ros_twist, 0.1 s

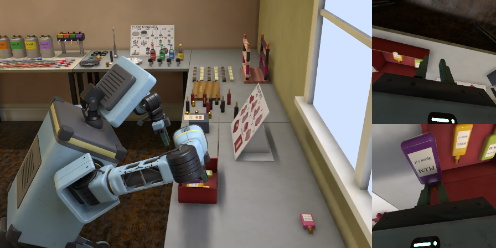R 535 -148 130, 29 -5 -95, 38 92 7, 18. L 484 175 152, 27 -13 -96, 43 90 0, 28. Base. Camera -31 -1423 1010, 33 85 -42, 93 -37 -2

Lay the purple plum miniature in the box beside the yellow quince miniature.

right_twist: {linear: {x: 0.091, y: 0.124, z: -0.027}, angular: {x: -0.27, y: 0.08, z: -0.23}}
right_gripper: {position: 0.000}
left_twist: {linear: {x: 0.000, y: 0.000, z: 0.000}, angular: {x: 0.00, y: 0.00, z: 0.00}}
left_gripper: {position: 0.028}
cmd_vel: {linear: {x: 0.000, y: 0.000}, angular: {z: 0.00}}
